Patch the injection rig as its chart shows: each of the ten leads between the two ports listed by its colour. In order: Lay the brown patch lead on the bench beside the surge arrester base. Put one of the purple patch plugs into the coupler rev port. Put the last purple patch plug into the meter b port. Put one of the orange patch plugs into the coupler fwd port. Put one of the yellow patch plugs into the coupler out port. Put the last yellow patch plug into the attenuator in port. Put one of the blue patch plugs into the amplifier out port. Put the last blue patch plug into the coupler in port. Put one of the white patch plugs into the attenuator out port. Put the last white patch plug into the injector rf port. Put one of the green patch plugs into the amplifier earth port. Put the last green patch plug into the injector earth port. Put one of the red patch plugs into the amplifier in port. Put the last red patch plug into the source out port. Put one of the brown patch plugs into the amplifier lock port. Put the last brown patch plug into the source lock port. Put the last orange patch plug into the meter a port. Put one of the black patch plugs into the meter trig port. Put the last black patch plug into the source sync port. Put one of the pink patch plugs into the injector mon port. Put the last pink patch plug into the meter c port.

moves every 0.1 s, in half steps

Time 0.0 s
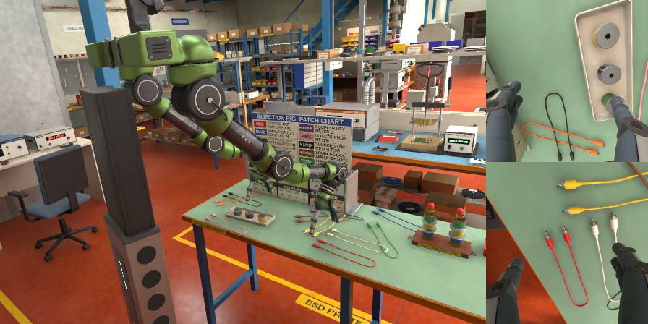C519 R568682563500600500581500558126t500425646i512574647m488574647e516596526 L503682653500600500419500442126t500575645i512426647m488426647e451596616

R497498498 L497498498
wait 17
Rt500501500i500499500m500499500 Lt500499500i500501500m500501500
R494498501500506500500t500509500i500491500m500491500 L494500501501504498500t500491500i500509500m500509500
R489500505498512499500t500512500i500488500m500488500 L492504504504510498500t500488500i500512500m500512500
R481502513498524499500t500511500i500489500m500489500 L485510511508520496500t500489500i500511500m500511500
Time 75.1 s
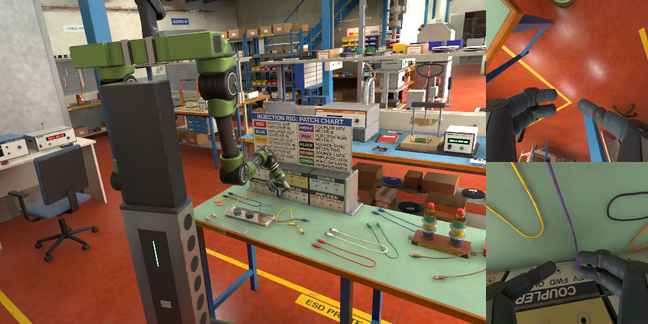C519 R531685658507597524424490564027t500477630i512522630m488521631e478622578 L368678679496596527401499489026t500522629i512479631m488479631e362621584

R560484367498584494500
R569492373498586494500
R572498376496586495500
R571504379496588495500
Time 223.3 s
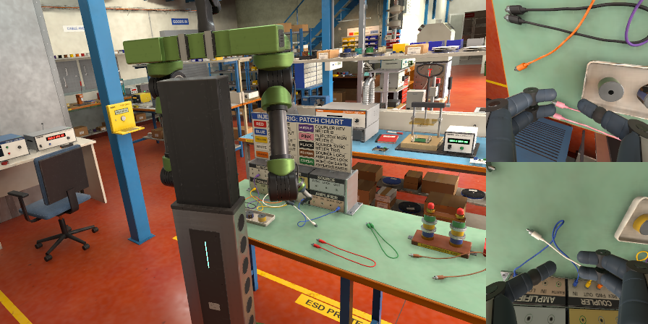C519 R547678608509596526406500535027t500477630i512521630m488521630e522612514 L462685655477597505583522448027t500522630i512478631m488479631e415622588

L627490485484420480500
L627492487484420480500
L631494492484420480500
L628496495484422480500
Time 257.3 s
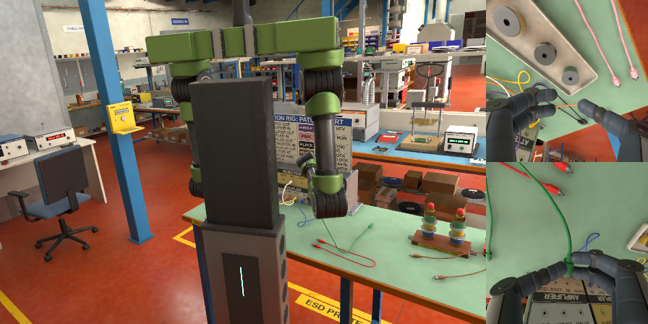C519 R568672591496596526404489524004t500492626i512513630m488512631e555619492 L476678641497596528401500489026t500522629i512479631m488478631e450623554

R455550649504528501500
R468554651504526499500
R477560648504524499500
R487564644504522499500
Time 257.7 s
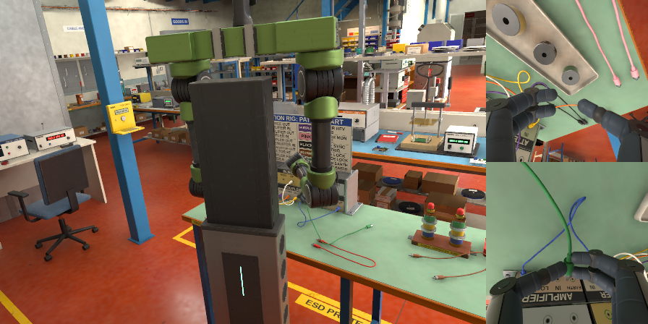C519 R563681616501596528408490538004t500492626i512513630m488512631e555623517 L476678641497596528401500489026t500522629i512479631m488478631e450623554

R500568633504520499500
R511570621504516499500
R521568596502510499500
R527562571502506499500
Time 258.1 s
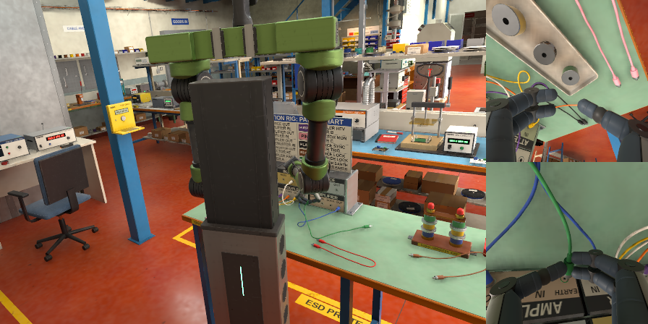C519 R565693635504596529412490546004t500492626i512513630m488512631e553620541 L476678641497596528401500489026t500522629i512479631m488478631e450623554

R526548544
R521534524
R513518512
R508508504t500515490i500486492m500483490
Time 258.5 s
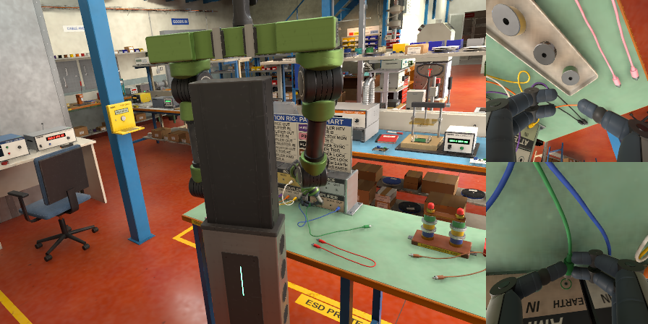C519 R568699640504595530412490546004t500492626i512513630m488512631e554618549 L476678641497596528401500489026t500522629i512479631m488478631e450623554

Rt500512493i500489494m500486492
hold
R499498498t500512492
hold
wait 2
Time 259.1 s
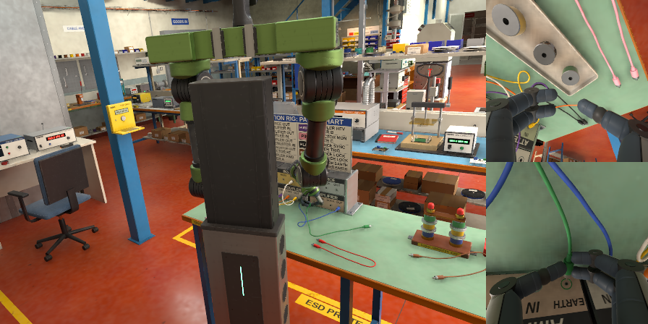C519 R568699640504595530412490546004t500491626i512513630m488512631e554618549 L476678641497596528401500489026t500522629i512479631m488478631e450623554

hold
hold
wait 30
R503498501498498501500
R504498505
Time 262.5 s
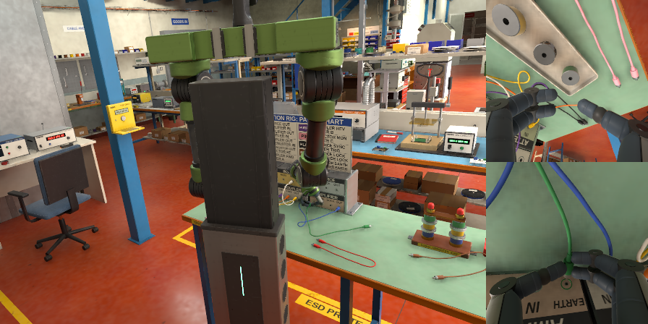C519 R568699640504596529412490546004t500491626i512513630m488512631e554618550 L476678641497596528401500489026t500522629i512479631m488478631e450623554

R505498509496496501500
R508498510496496501500
R508498512
R510498511
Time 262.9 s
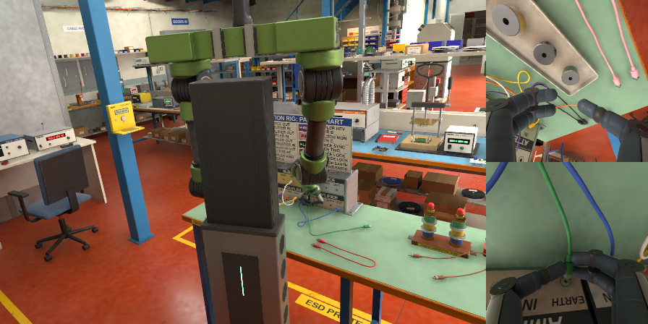C519 R569699642503596527411490544004t500491626i512513630m488512631e554617552 L476678641497596528401500489026t500522629i512479631m488478631e450623554

R510496511
R510498511
R508498512t500515490i500487492m500484490
R508498512500500500500t500516488i500485491m500482489
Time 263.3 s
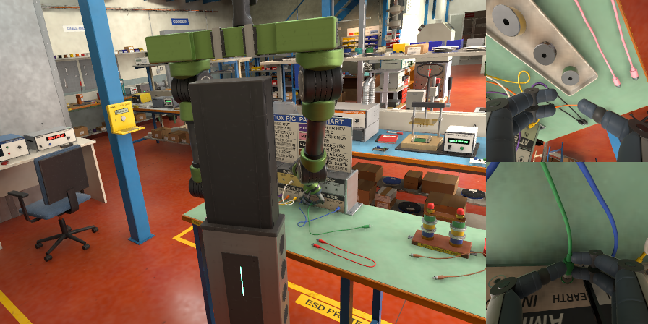C519 R571699644503596527411490544004t500491626i512513630m488512631e555616554 L476678641497596528401500489026t500522629i512479631m488478631e450623554

R506496511t500518486i500483490m500481488
hold
hold
hold
R506496511
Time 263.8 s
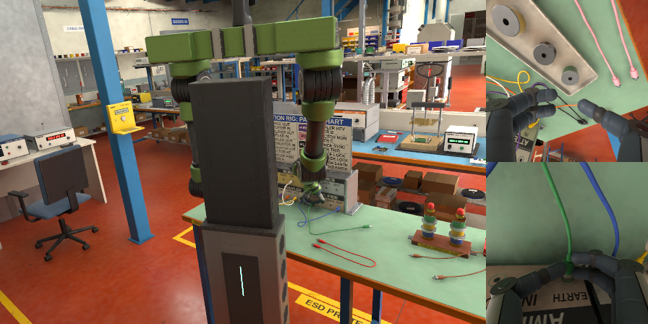C519 R571699644503596526411490545004t500491626i512513630m488512631e555615556 L476678641497596528401500489026t500522629i512479631m488478631e450623554

R510496516
R514494521
R517494524
R517494526
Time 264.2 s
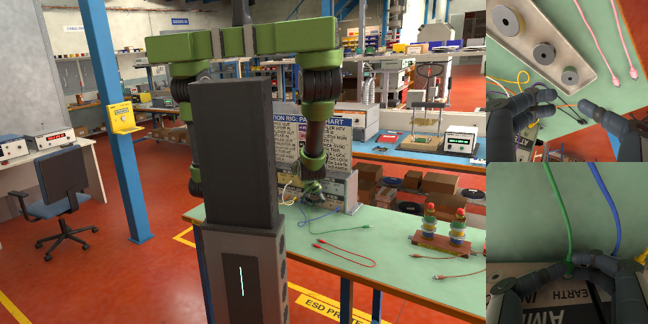C519 R572699645503597526411490544004t500492626i512513630m488512631e555614557 L475678641497596528401500489026t500522629i512479631m488478631e450623554

R519494525
hold
hold
R513494519
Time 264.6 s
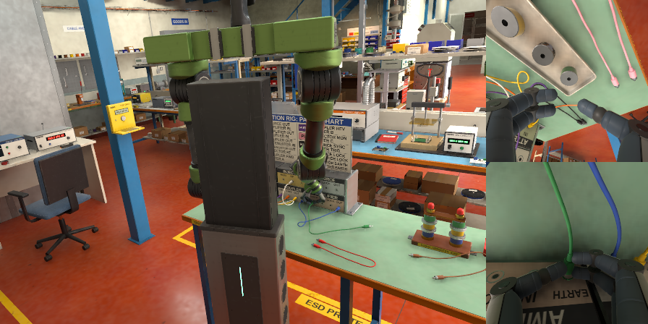C519 R572699645503597526411491544004t500492626i512514630m488512631e555614558 L475678641497596528401500489026t500522629i512479631m488478631e450623554

R506496511
R501498504
R497498499
hold
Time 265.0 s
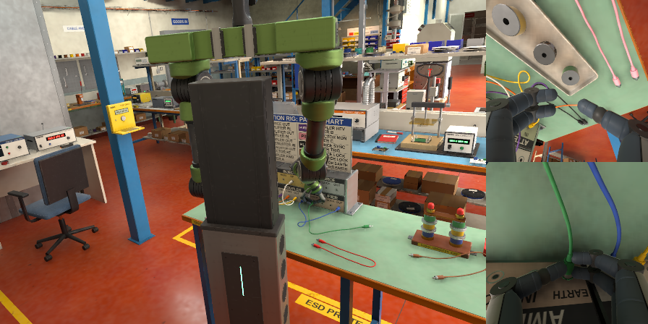C519 R572699645503596527411490545004t500492626i512513630m488512631e555615557 L476678641497596528401500489026t500522629i512479631m488478631e450623554

hold
hold
hold
R499498498
hold
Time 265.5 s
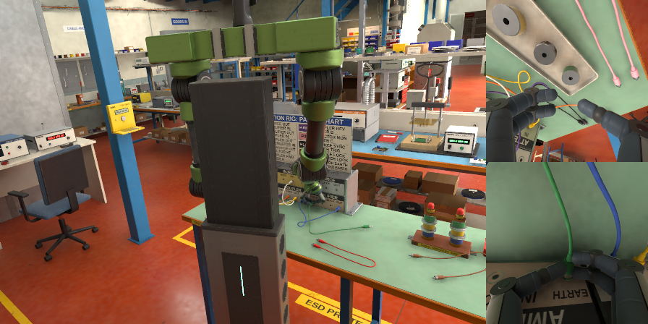C519 R572699645503596527411490545004t500491626i512513630m488512631e555615556 L476678641497596528401500489026t500522629i512479631m488478631e450623554

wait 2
Rt500517487i500484490m500482488
Rt500508494i500492495m500490493
Rt500494501i500502499m500503498
Rt500487503i500508500m500509499
Rt500485504i500509501m500510500
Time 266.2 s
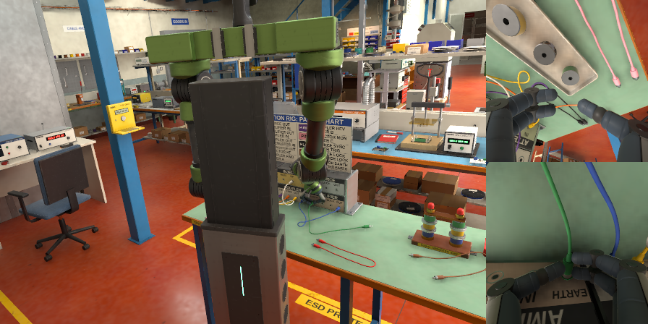C519 R572699645503596527411490545011t500487627i512515629m488514630e555615556 L476678641497596528401500489026t500522629i512479631m488478631e450623554

Rt500488504m500509501
Rt500496501i500503501m500504500
Rm500501500
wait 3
R499496498
R499494498
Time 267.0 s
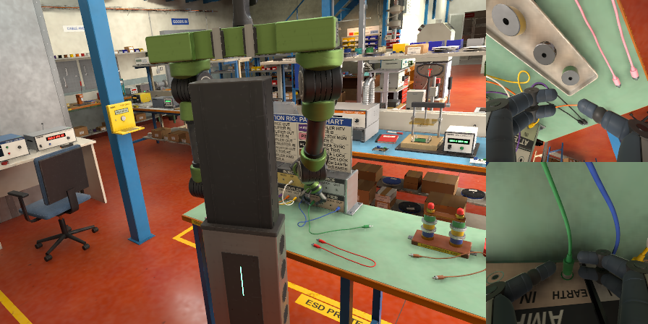C519 R572699645503596527411490544028t500477629i512522631m488522630e555615556 L476678641497596528401500489026t500522629i512479631m488478631e450623554

R499486498
R496478495
R488462485
R485450469500502500500
